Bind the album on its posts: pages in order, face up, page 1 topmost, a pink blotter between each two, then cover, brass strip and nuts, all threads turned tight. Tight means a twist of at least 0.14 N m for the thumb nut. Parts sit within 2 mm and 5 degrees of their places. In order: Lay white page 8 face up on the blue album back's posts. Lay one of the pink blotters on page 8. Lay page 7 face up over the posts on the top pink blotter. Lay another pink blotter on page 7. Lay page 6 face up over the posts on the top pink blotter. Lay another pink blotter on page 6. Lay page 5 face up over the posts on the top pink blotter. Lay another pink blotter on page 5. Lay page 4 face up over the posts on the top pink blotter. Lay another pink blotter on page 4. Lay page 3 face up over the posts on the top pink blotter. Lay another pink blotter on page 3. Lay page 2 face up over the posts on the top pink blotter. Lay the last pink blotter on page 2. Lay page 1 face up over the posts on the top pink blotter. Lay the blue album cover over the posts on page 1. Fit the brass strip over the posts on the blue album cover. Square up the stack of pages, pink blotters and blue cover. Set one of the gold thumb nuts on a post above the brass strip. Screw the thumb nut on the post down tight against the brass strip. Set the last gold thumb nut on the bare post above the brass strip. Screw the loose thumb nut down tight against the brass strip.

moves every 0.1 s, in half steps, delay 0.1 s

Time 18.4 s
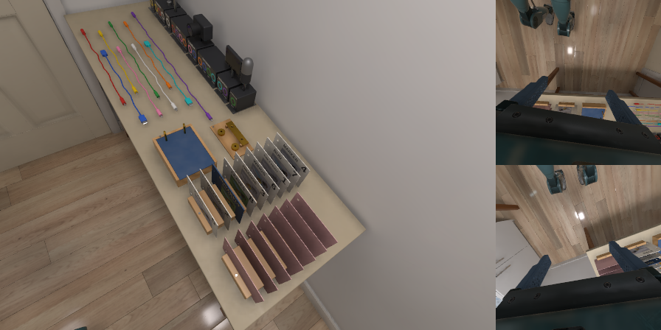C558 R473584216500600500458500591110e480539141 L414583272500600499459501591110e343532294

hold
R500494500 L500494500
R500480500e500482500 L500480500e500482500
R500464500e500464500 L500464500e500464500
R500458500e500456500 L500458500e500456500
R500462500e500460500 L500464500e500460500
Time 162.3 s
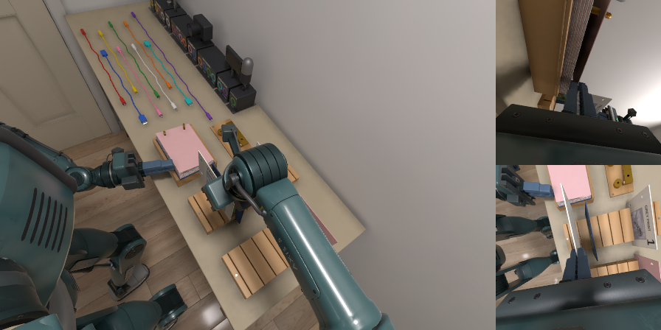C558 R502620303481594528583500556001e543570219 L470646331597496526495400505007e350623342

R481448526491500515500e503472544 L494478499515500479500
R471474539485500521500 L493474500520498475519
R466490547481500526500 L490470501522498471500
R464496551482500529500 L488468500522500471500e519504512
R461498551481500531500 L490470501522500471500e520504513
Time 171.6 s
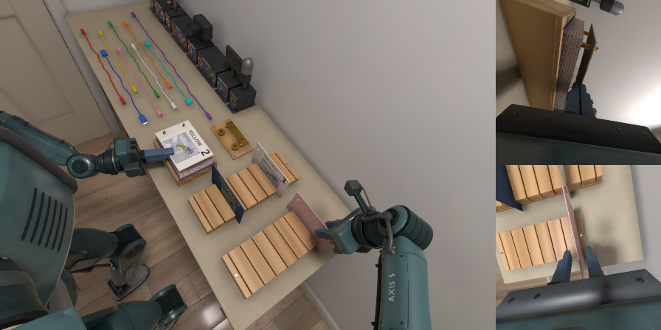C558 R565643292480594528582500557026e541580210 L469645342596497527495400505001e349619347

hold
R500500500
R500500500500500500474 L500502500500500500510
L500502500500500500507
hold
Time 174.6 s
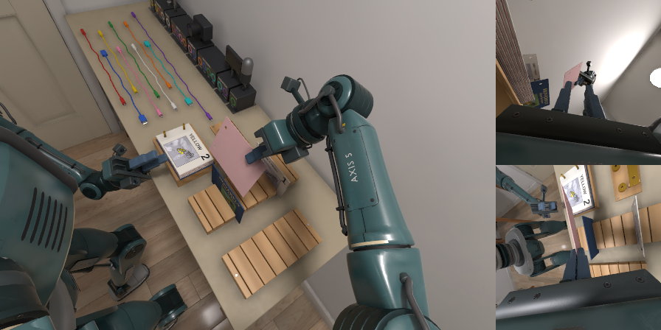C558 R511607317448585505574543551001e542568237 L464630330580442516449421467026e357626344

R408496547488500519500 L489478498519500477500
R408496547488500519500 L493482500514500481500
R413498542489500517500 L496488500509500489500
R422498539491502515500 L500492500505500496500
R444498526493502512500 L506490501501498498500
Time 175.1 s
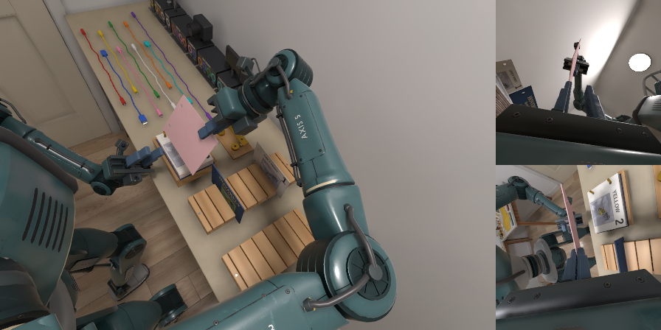C558 R486606329434575495566560545001e536572255 L462625329569428507437435457026e361627345

R467498515497500508500 L515484502
R486498508 L527474502500500500500
R496500502 L533466504
L528472503
L518482502
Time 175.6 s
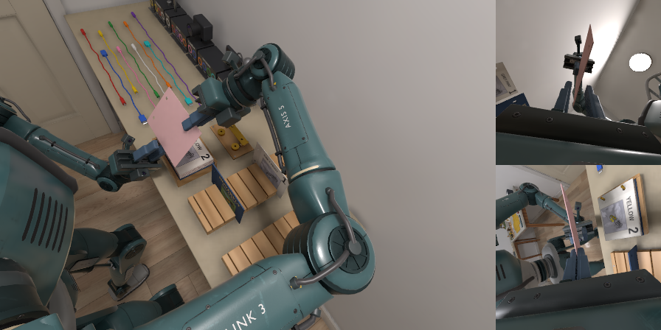C558 R480605332431572494563564544001e533574261 L468619330568428507437436456026e363628346

L509492501
hold
hold
L498500499500500500474
hold
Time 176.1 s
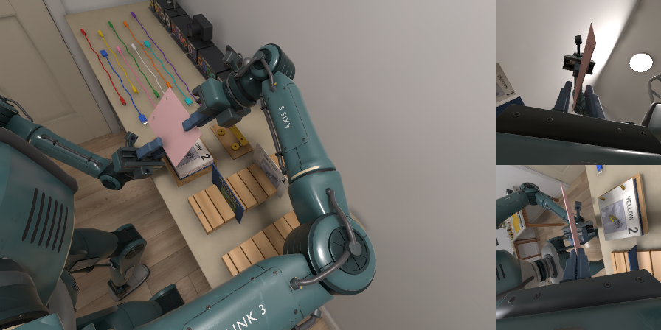C558 R480606332431572494563564544001e533574261 L470617330569428507437436456026e365628346

L500500500
hold
hold
hold
hold
hold
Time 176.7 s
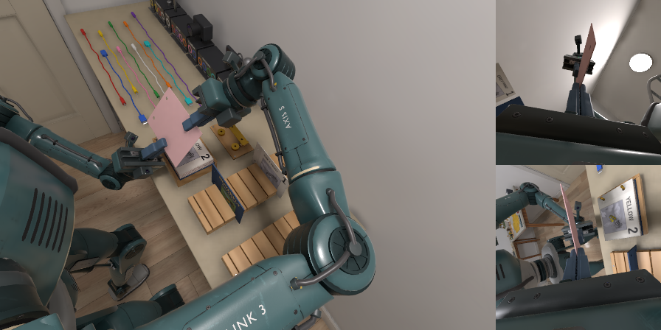C558 R480605332431572494563564544001e533574261 L469617330569428507437436457000e365628346

R500500500498500499525
hold
hold
hold
hold
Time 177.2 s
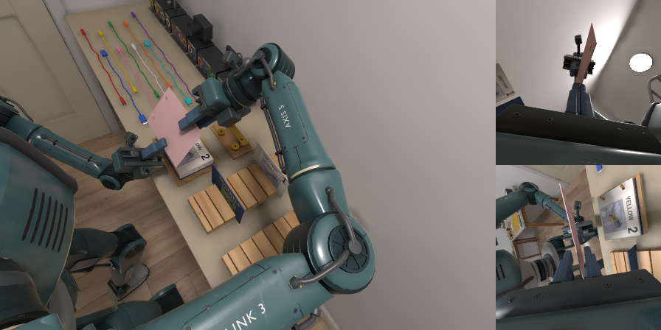C558 R480606332431572493563564544026e533574261 L469617330569428507437436456000e365628346

hold
R509490501 L496506500
R525474501 L488516500498500503500
R529470502 L489522503492500509500
R520480503 L499524506488500516500
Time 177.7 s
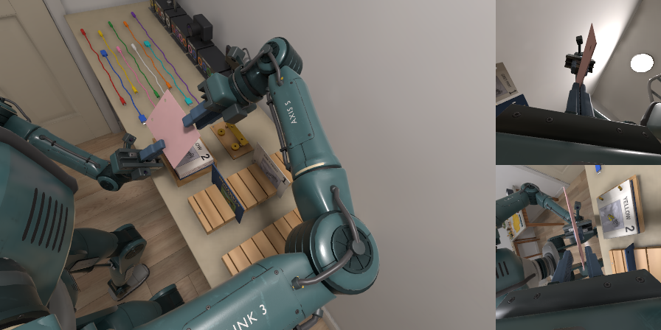C558 R483602332431572493563564544026e533572261 L468619330570429508438434457000e364628346

R509490501 L505524510483502520500e483490504
L507526511480502525500e482488506
R497502501 L508528510479502527500
R492508502 L508528510480500528500
R479518508502500497500 L507528511480500528500
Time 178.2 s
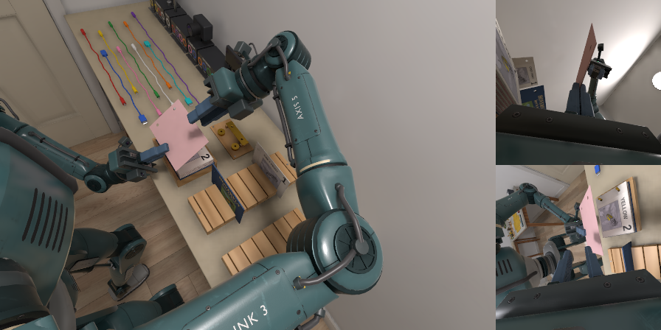C558 R485600332431572493563564544026e533571261 L470627333584448518454416472000e358626346

R461534514503500492500 L505530510479502527500
R445548520504498490500 L505530510480502525500
R434556523505498489500 L505528510480500525500
R430558525504498486500 L505530510479500527500e484488499
R430558525504498486500 L505530510479500527500e487488502
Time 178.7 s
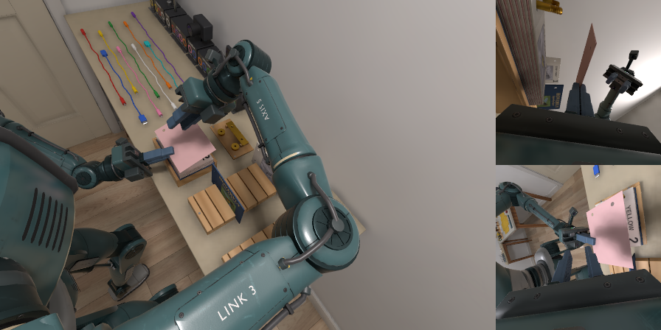C558 R469614337439579495568556547026e528574269 L472636336594478525479402492000e352622345

R432558526505498489500 L502528508481502523500e487492499
R436556524505498489500 L501522506485502521500e488496497
R446546519504498490500 L502514504489500514500
R464530513504498493500 L501506503494500506500
R481516507502500497500 L502504501498500503500
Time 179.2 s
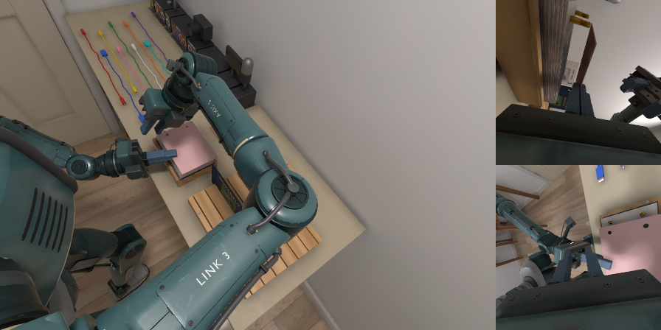C558 R454626343446584496572549550026e520578277 L472641337597496526495400505000e350621344

hold
L500500500
hold
hold
R514500497501498503500 L497500505
R530498493502496508500 L494500510
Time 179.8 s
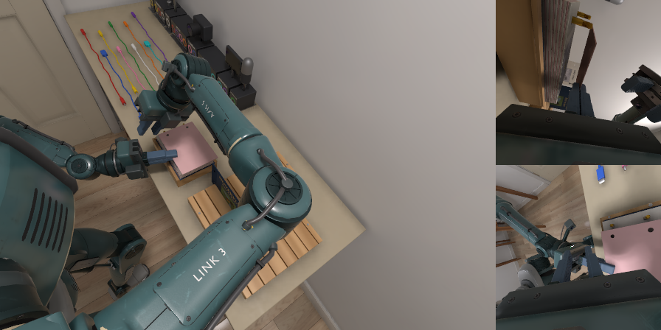C558 R453627343447585497572548550026e519578279 L472641337597498526496400506000e350621344

R555496487507492516500 L491502515
R577496482509490524500 L491502515500498500500
R591494479509490527500 L491504515
R595494479509490527500 L490508513
R598496478510492522500 L493512507
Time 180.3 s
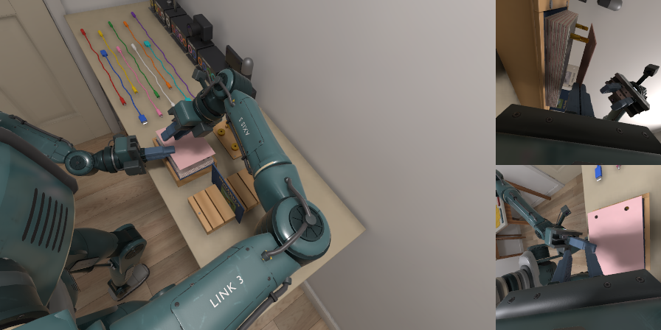C558 R469626340434575497560555558026e526584268 L470641341596498526496400506000e348619346

R598498478511496516500 L499514502
R599504481511500505500 L501510498
R600508482510504492500
R599512484511508479500
R595516483512510470500
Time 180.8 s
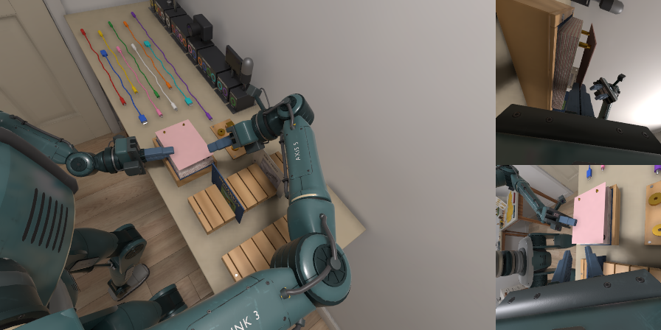C558 R497627335427568503553554565026e532586257 L469644342596498526496400506000e348619346

R586516487511512467500
R579516490509512466500
R576514491508512465500
R576514488508510465500
R576514488510510464500
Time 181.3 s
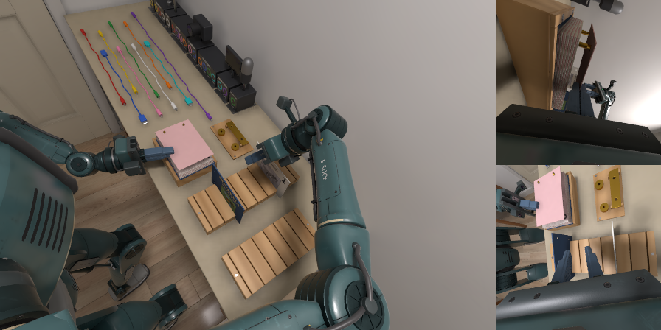C558 R521631331452586518573528562026e538581247 L469644342596498526496400506000e348619346

R573514489509510466500
R559510492508508472500
R541506495505506480500
R523504498e503488495
Re501490498
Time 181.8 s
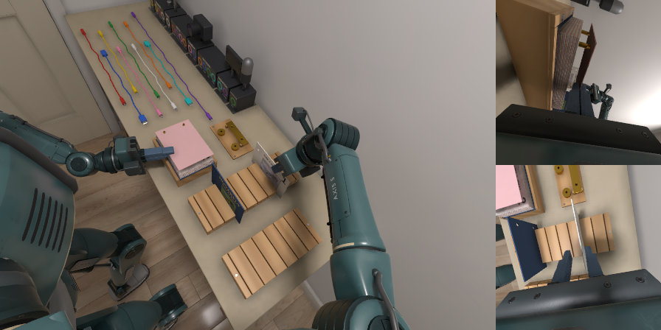C558 R538634329479594528582501557026e541578239 L469644342596498526496400506000e348619346

hold
R498500499500500500500
hold
R500502500
R500508500 L502502501
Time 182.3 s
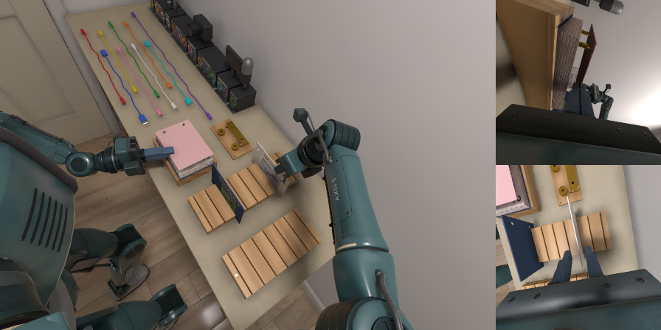C558 R539634329480594528582500557026e541576239 L469644342596498526496400506000e348619346

R500518500
R499532497 L500504500
R499540497
R501534498 L500502500
R500524500 L500502500
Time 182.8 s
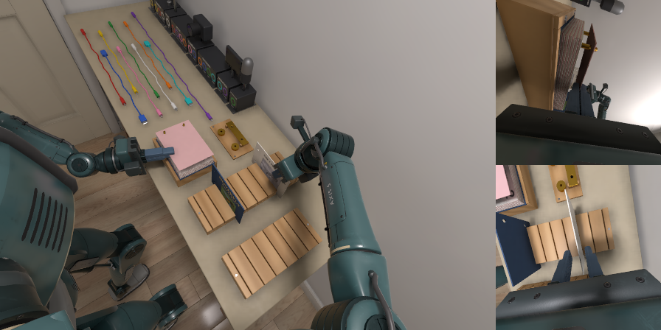C558 R539640329480594528582501557026e540579239 L469645342596498526496400505000e348619346

R500512500
hold
hold
R498500499500500500474 L500500500500500500510
L500500500500500500508
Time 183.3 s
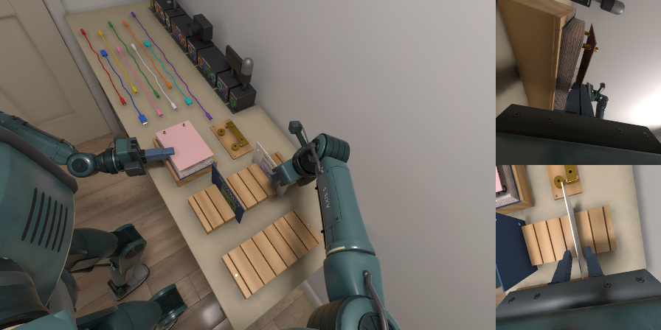C558 R539644329480594528582500557026e540581239 L469645342596498526496400506000e348619346

R500500500
hold
hold
hold
hold
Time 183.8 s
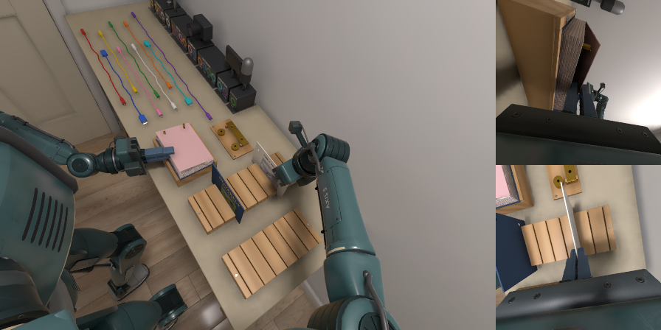C558 R539644329481594528582500557001e540581239 L469645342596498527496400506007e348619346

hold
R498484499 L500500493
R498466499 L502500482
R498438499 L502500466
R498416499 L504500455
R500402500500500500500 L504498455501502498500
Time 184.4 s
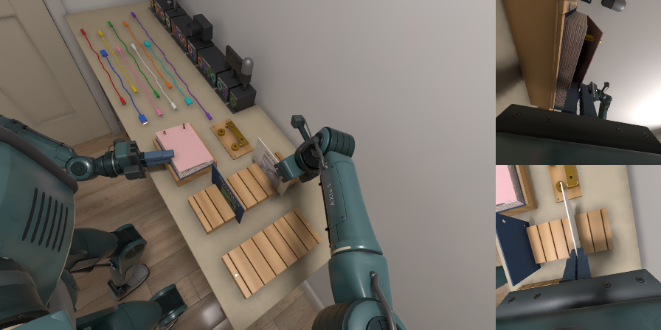C558 R539636329480594528582500557001e541578238 L470645338596498527496400506007e349621344

R499400502 L503496462502502497500
R492406502498500503500 L499492476507500493500
R477418502496500507500 L496486488511500486500
R450446505490500513500 L494478499516500477500
R423472507485500521500 L492472502521500473519
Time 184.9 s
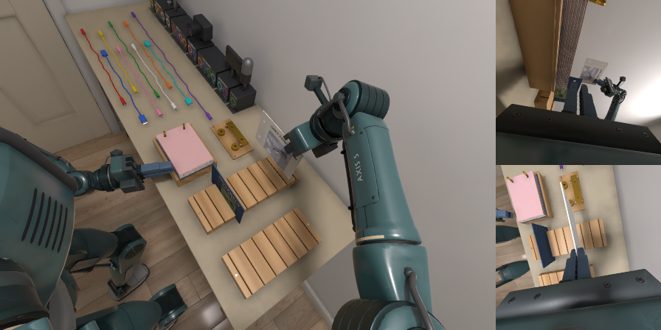C558 R537611329478594527582503557001e542567239 L470643330596490526490401500007e350624340

R406490508483500527500 L490472501522498471500
R397496507481500531500 L488472500521498473500
R394498505478500531500 L488470500521500473500e518504513
R394498508479500530500 L488470500522500471500e520504513
R396498509481500531500 L488472500522498471500e521508508
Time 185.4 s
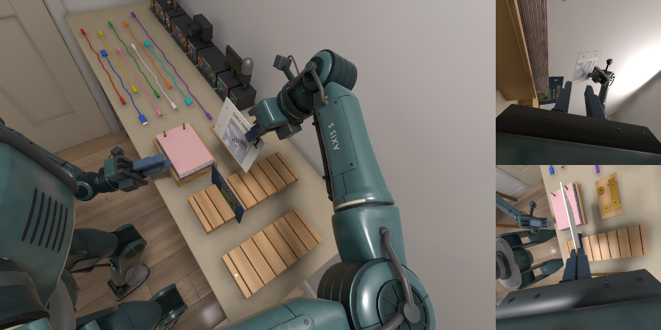C558 R511607330456589511578532554001e539567249 L467635330589461522465408480026e354625342

R397496507481500531500 L487472499522498471500
R404496507483500527500 L487472499522500471500
R416496507485500524500 L489472498520500472500
R443496505489500517500 L497470498517498476500
R470498503494500510500 L506466501514498481500
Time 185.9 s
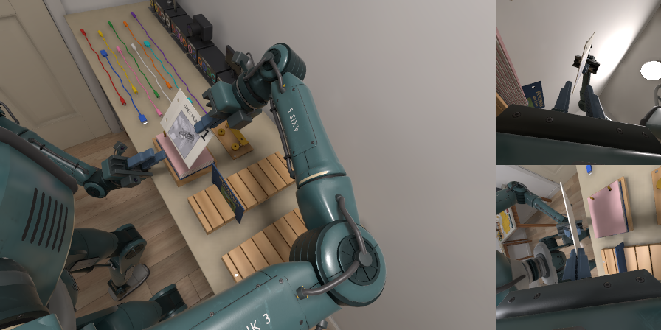C558 R484606331434575496566560545001e534573260 L463628329575435512443427462026e359627344

R488500500 L521462504509500489500
L531462503
L527470502
L518482502500500500500
L509492501
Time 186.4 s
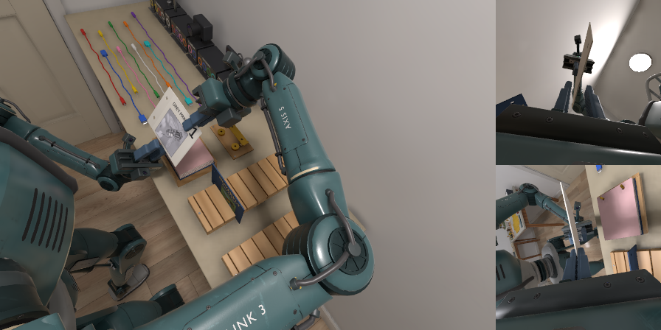C558 R480606332431572494563564544001e533574261 L468618330569428507437436457026e364628345

hold
hold
L500500500500500500474
hold
hold
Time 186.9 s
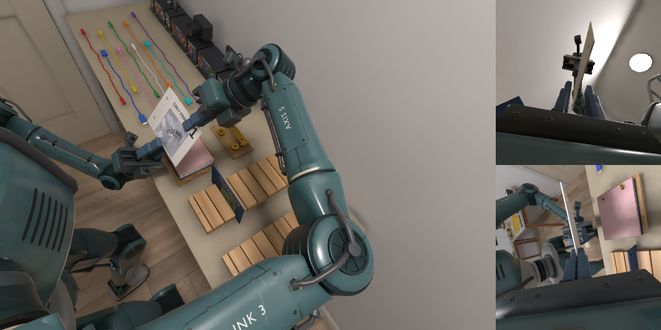C558 R480606332431572494563564544001e533574261 L469617330569428507437436457022e364629345

hold
hold
hold
hold
hold
R499500502500500500525
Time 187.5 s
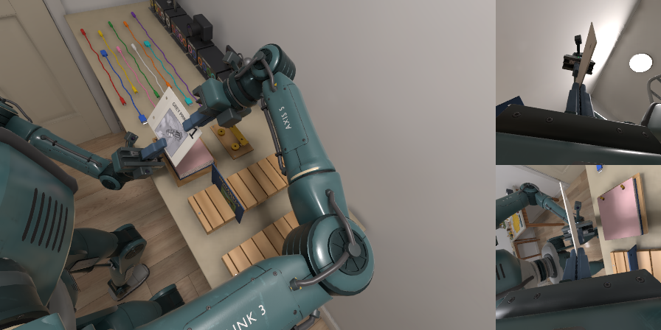C558 R480605332431572494563564544001e533574261 L469617330569428507437436457001e364629345

hold
R500500500
hold
hold
hold
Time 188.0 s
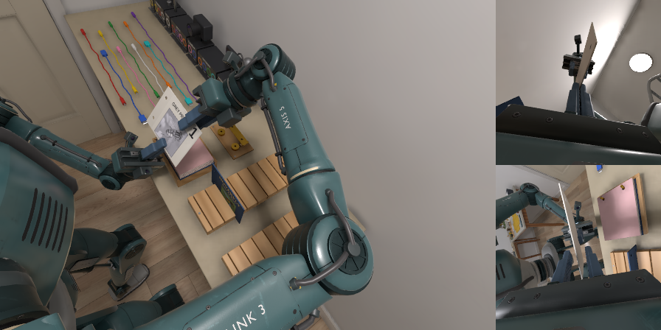C558 R480606332431572494563564544026e533574261 L469617330569428507437436457001e364629345

R509490501 L497506501
R525474501 L490516501498500503500
R529470502 L489522503492500509500e487492502
R520480503 L497524505488500516500
R508490503 L504524509485500521500
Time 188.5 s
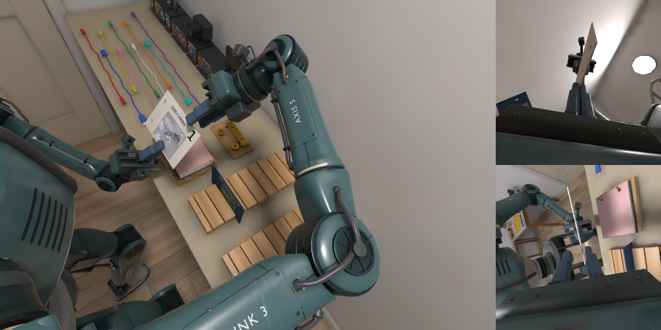C558 R485601332431572494563564544026e533572261 L468621331572431510440431459001e363628345

L507526511480502525500
R497502501 L507528511479502527500
R492506502499500497500 L507530511479500527500
R480518506500500496500 L507530511479500527500
R461534514503500492500 L507528511479500527500e482488503
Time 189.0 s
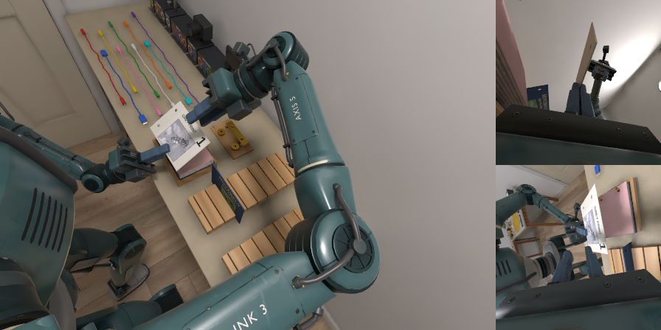C558 R484601333432573494564564544026e533571262 L470628333586453520458413475001e357625344

R445548520504498490500e484506526 L507528511480502528500
R434556523505496489500 L505530510481502526500
R430558525504498486500 L504530509480500525500
R429560524504498486500 L504530509479500527500
R431558523505498489500 L505528508481502523500
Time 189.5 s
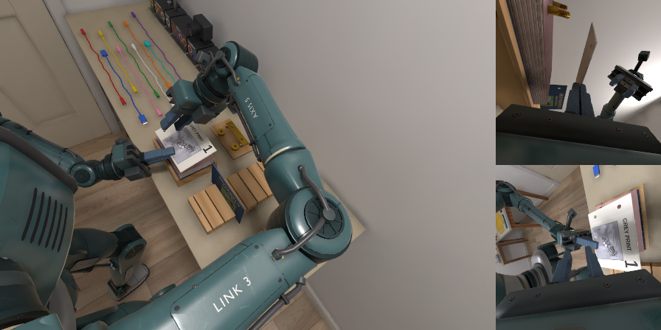C558 R467615338440580495569555547026e528574269 L472636336595481526482402494001e352623344

R436556524505498489500 L504522505484502518500
R448544520504500490500 L502514504489500514500
R464530513504500493500 L501506503495500509500
R482516506 L500504500
R494506501501500498500
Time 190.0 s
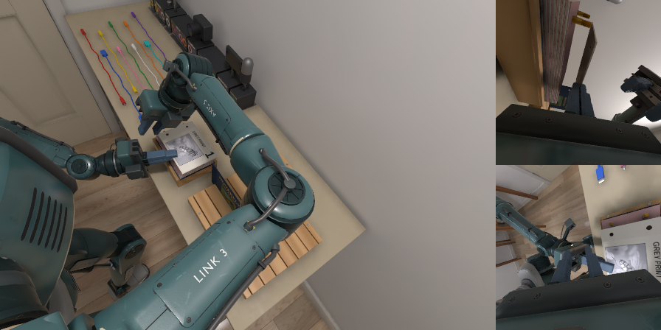C558 R453627343447585497572547550026e519577278 L472641337597497525496400505001e349622343

hold
hold
R511498493500496507500 L497500505
R523496481503494514500 L494500510
R543496465507490523500 L492502514
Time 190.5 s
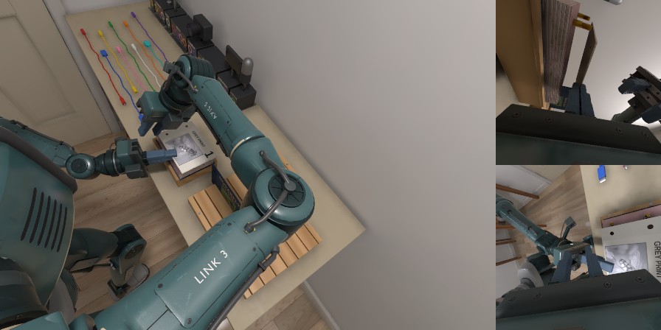C558 R454627342444583496570549552026e519578278 L472641338597497525496400505001e349621343

R559494454510488530500 L490502513
R570492447511488532500 L490504513
R575494443513490529500 L490506513
R580500443514496516500 L495512509
R582506443514502499500 L499516502
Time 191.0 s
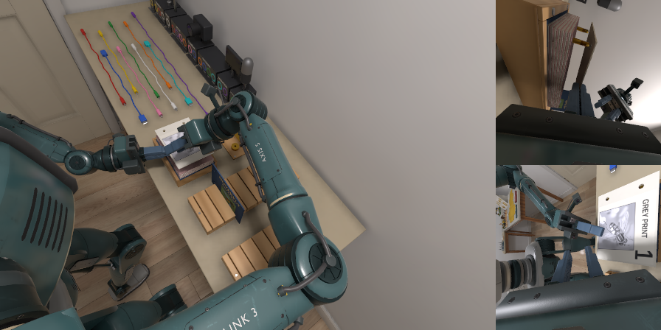C558 R475626327425566499551558564026e533588254 L469643342597497525496400505001e347618346

R578512450513506482500 L500510500
R571516457512510472500 L500506500
R563516466510512469500
R556516471509512466500
R552516473508512465500
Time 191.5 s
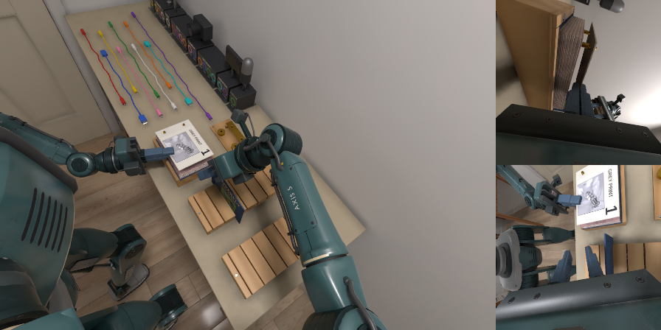C558 R493629317441580513566538564026e539585237 L469644342597497525495400505001e348619345

R552514473508512465500
R552512473510510464500
R548512476509510466500
R540510480506510471500
R531508484505506477500e502484478
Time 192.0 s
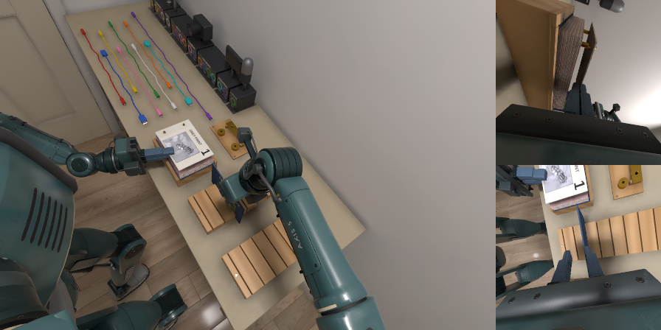C558 R506633310472592526581508559026e542579224 L469644342597497525495400505001e348619345

R518506490502504485500
hold
R500500500500500500500
hold
hold
R500510500
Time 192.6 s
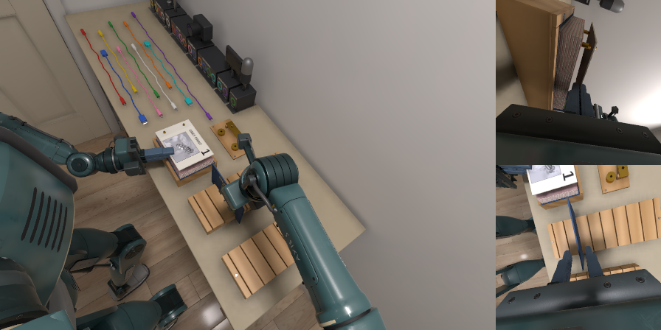C558 R510634308481594528582500557026e542577221 L469644342597497526496400505001e348619345

R500520500
R500532500 L500502500
R498540499
R499536497
R501524498
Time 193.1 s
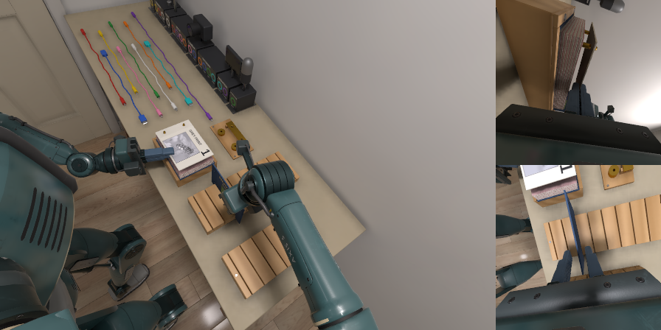C558 R509641308480594528582500557026e542581221 L469645342597497526496400505001e348619345

R500512500
hold
hold
R500498500500500500474 L500502500500500500510
L500502500500500500507
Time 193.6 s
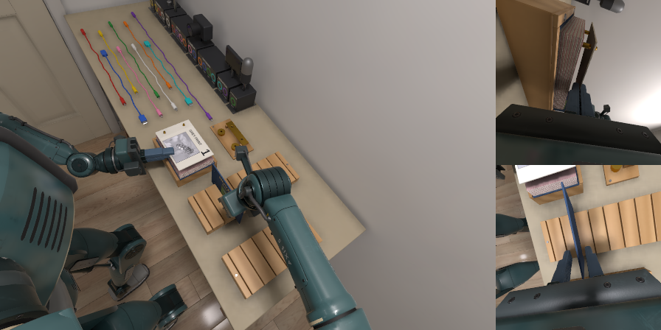C558 R509644308481594528582500557026e541581221 L469645342597497526495400505001e348619345

L500500500
hold
hold
hold
hold
hold
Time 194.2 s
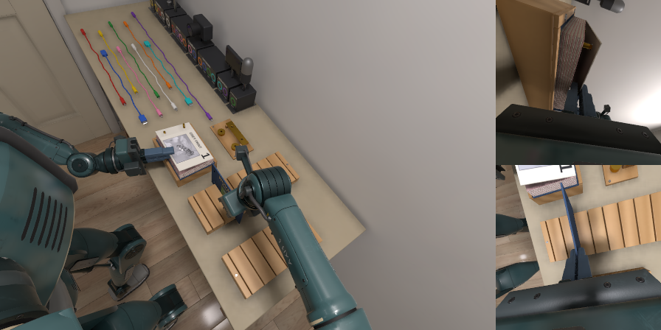C558 R510644308481594528582500557002e541581221 L469645342597497526495400505006e348619345

R498486499 L500500493
R498468499 L502500482
R500440500 L502500466
R500416500 L504498455
R500402500 L504498455e506518478
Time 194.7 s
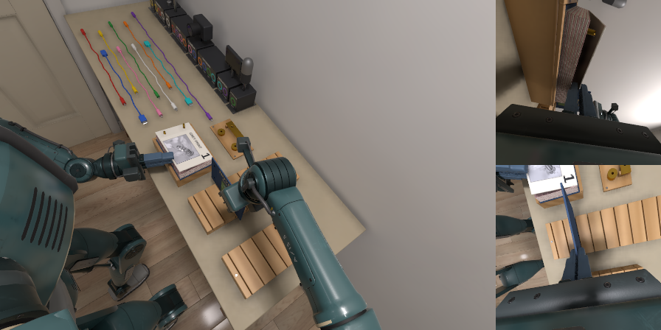C558 R509634308481594528582500557002e542578220 L470645336597497526496400505006e348620343

R499400502e506454501 L503498462501500498500
R497406505498500503500e503456514 L501492475507500493500
R488418512496500507500e502460523 L497484489512500484500
R475446522491500515500e501478540 L492478497516500477500e505502508
R462472531486500522500 L490474501520498475520e512504512
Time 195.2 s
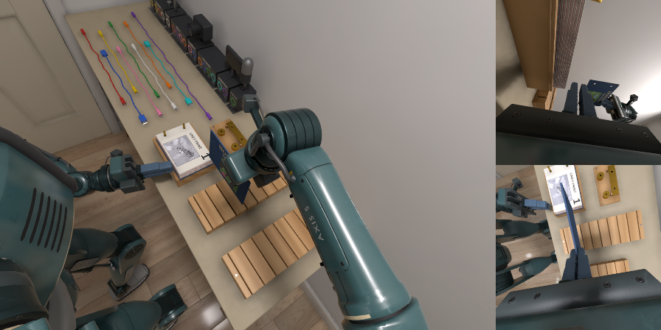C558 R508609310477594526582504557002e543567223 L470642329596487526487401499006e350624339

R453488539481500526500 L490472501521498473500e516504512
R450496542480500528500 L489472503522500471500
R448500543481500531500 L489472503522500471500
R448498543481500531500 L488472500522498471500
R449498541482500529500 L488472500522498471500
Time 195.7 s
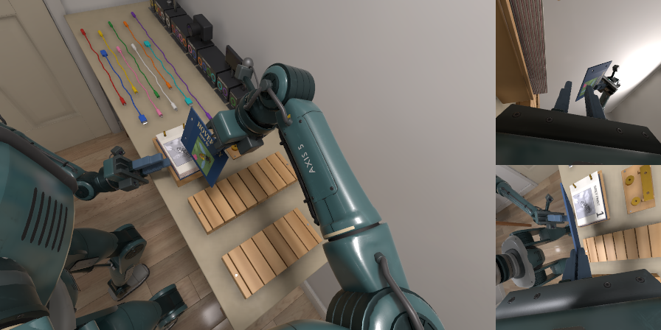C558 R494607320453588509577536553002e541568241 L466635330588458521463410478026e354625342

R449496541482502529500 L488472500522500471500
R453496539483502527500 L487474499522500471500
R459496536485500524500 L488474500520500472500
R473498525489500517500 L496470500516498477500
R484500514495500509500 L506466501514498481500
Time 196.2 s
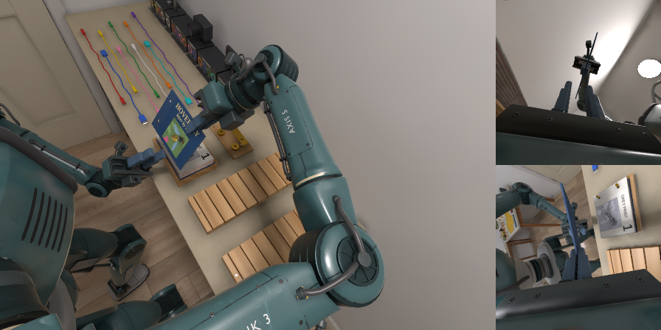C558 R481605331433574495564562545002e534573259 L463627330573433511441429461026e359627343

R493500503498500503500 L521462501509500489500
L531460503505500496500e520502513
L528470503e517502511
L518482502e511502505
L509492501
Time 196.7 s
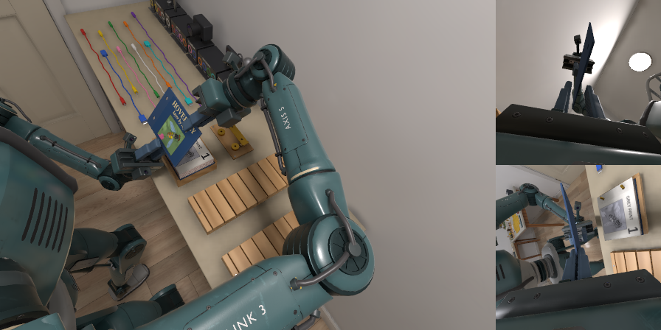C558 R480606332431572494563564544002e533574261 L469618330568427507437436456026e364628345

hold
hold
L500500500500500500474
hold
hold
hold
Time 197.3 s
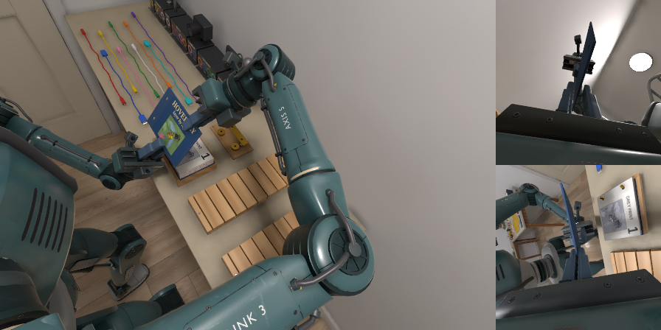C558 R480606332431572494563564544002e533574261 L470617330568427507437436456013e364629345

hold
hold
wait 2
L499500502500500500514
hold
L500500500
